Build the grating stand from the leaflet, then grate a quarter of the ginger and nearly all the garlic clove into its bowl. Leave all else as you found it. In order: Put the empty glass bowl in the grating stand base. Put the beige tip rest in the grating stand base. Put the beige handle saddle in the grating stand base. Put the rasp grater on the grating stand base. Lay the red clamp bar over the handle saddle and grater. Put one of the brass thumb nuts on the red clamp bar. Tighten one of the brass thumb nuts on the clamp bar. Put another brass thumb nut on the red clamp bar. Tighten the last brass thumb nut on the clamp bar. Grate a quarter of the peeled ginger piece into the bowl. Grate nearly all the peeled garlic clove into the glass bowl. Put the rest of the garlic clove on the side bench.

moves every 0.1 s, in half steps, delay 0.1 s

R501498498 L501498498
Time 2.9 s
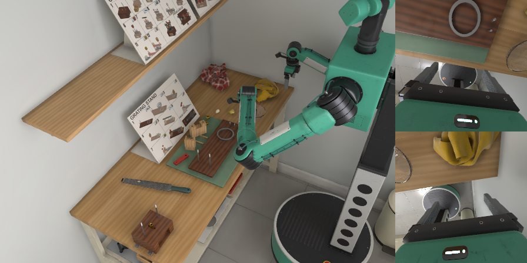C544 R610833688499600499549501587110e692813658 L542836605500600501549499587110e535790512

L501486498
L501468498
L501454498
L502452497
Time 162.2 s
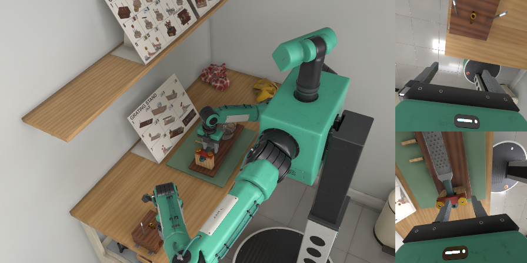C544 R494832564499600499587501450050e575807600 L454822451500600501550499586110e480739366

R540496612494506503500e567480557
R540498615495506504500e570476556
R539498614496506503500
R540498612496506503500
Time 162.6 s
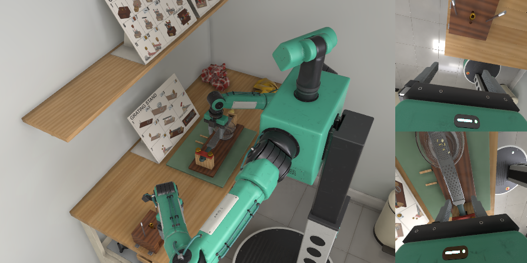C544 R502831588497600495585500447050e589803612 L454822451500600501550499586110e480739366

R540498615495506504500
R540498615495508504500
R540498615495508502500
R539498614496506503500e549462535
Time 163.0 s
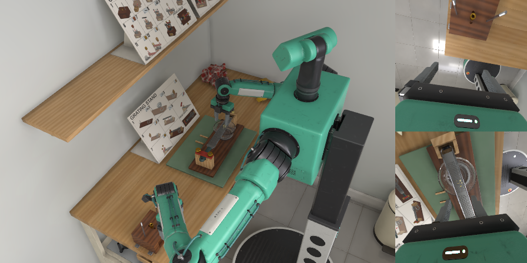C544 R510831612494599492582500442050e603797621 L454822451500600501550499586110e480738366

R539498614495506504500
R538504611495506504500
R538516607495506504500
R536532601496506503500
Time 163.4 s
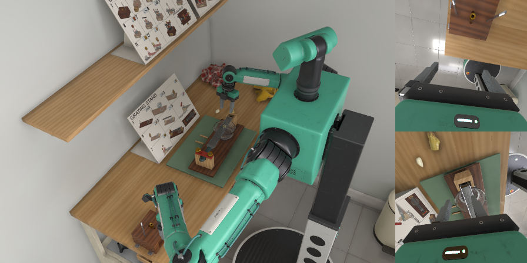C544 R517832636491599488579500439050e613789627 L454822451500600501550499586110e480738366

R535546596496506503500
R530562591498506504500
R529572586498506504500
R528576579498506504500
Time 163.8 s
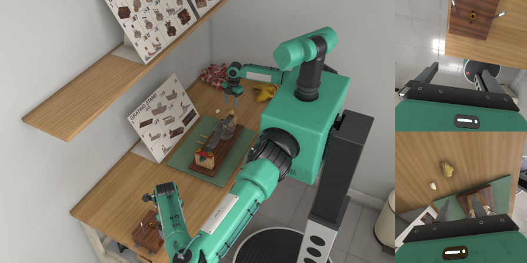C544 R524844656488598486576500436050e617787629 L454822451500600501550499586110e480738366

R526570573498506504500
R519550553
R511528531
R507512513
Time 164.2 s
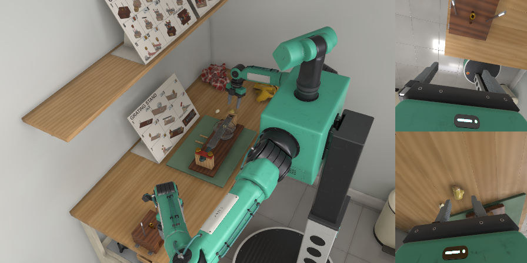C544 R528857670486598484574500433050e614788628 L454822452500600501550499586110e480738366

R503504504
R502500501
R500500500
hold
hold
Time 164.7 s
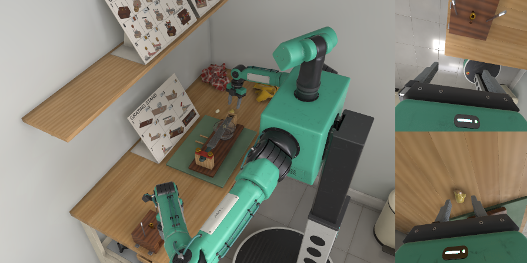C544 R529858671486598485574500433050e613789628 L454822451500600501550499586110e480738366

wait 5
R501498498
hold
hold
hold
R498512499499502502500
R495528497499504502500
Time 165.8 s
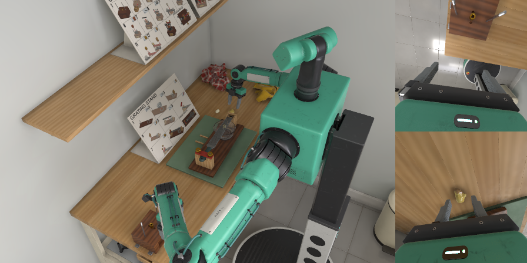C544 R528858671486598485574500433050e613789628 L454822451500600501550499586110e480738366

R496538498500504500500
R500540500
R503536499
R503526499
